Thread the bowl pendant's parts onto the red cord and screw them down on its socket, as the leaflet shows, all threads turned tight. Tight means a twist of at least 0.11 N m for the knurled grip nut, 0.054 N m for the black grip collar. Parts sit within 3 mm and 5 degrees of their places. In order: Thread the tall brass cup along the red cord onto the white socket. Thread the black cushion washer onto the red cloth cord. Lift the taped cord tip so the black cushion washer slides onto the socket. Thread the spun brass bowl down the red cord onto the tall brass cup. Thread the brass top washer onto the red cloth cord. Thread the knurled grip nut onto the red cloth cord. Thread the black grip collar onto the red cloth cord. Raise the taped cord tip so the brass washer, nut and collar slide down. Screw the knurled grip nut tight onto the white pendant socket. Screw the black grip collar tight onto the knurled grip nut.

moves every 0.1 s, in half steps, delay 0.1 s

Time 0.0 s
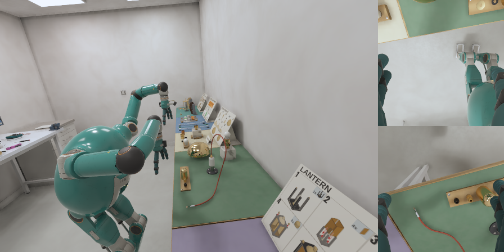C518 R452614450501600500515500599126t500425646i512574647m488574647e445568376 L452580543499600500485500401126t500575645i512426647m488426647e392536585

hold
R500492500 L498492499e508506510
R500474500499500497500e497496505 L496474500499500497500e519510523
R499454502e493488507 L496456502e521498527
R497444501499500497500e486474508 L496446502499500497500e514476516
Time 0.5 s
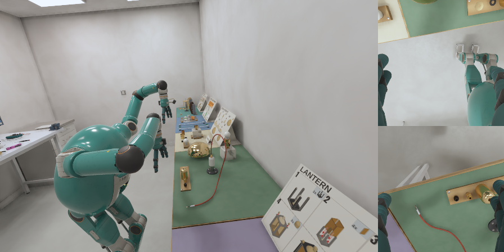C518 R452610450502600500515500599126t500425646i512574647m488574647e445567377 L452576543501600499484500401126t500575645i512426647m488426647e394537587

R497444501e480466506 L497446501e497454501
R498456499e478470505 L498456499e485438491
R500468500e474476505 L501468498e477426481
R503486499501500503500e471486506 L506484499501500503500e476420474
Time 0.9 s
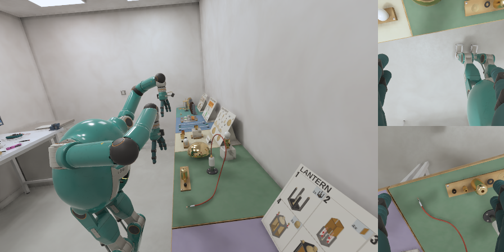C518 R452599450503600500515500599126t500425646i512574647m488574647e441560379 L451565543501600499485500401126t500575645i512426647m488426647e394528588

R503504499501500506500e482506503 L508502498500500504500
R503512499 L507510500501500503500
hold
hold
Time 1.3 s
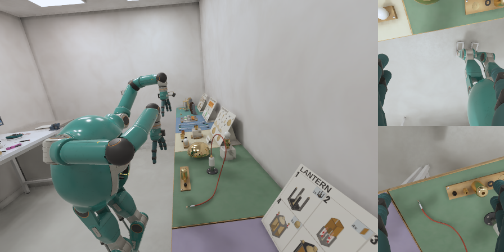C518 R452600450500600500515500599126t500425646i512574647m488574647e437561379 L452565543499600500485500401126t500575645i512426647m488426647e391516584

hold
hold
B502496503
B505490508
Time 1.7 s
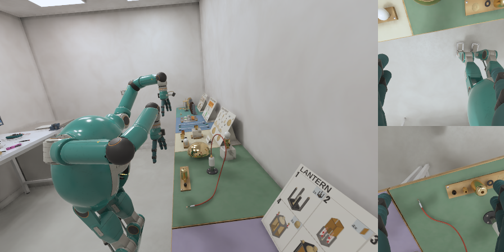C518 R452599450500600500515500599126t500425646i512574647m488574647e437560379 L452565543499600500485500401126t500575645i512426647m488426647e391517584

B509484513
B512478517
B515473520
B517470523
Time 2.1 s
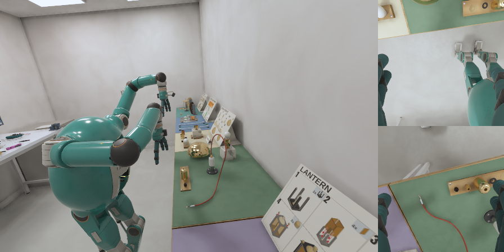C518 R456599446500600500511500599126t500425646i512574647m488574647e443560375 L452565539499600500489500401126t500575645i512426647m488426647e390517578

B519467526
B519466527
B519466526
B518468525
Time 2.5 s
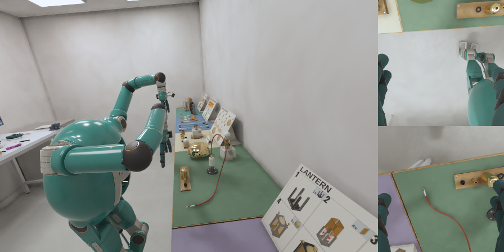C518 R463599438500600500503500600126t500425646i512574647m488574647e455560367 L452565530499600500497500400126t500575645i512426647m488426647e387517565

B517470523
B515474521
B512479517
B509484512
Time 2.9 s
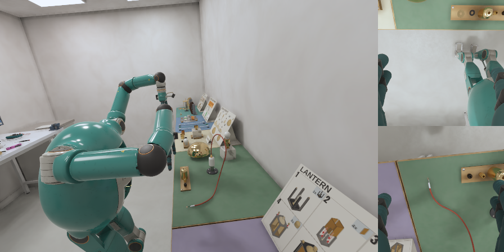C518 R471599431500600500496500600126t500425646i512574647m488574647e468560360 L453564522499600500504500400126t500575645i512426647m488426647e385517553

B505490507
hold
hold
hold
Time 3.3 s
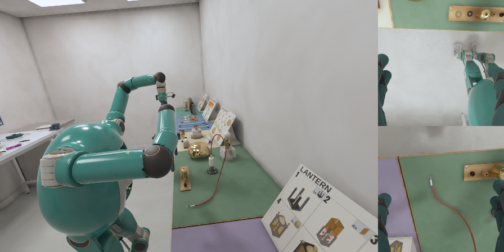C518 R473599429500600501494500600126t500425646i512574647m488574647e472560357 L453564520499600500505500400126t500575645i512426647m488426647e385517548

hold
hold
hold
hold
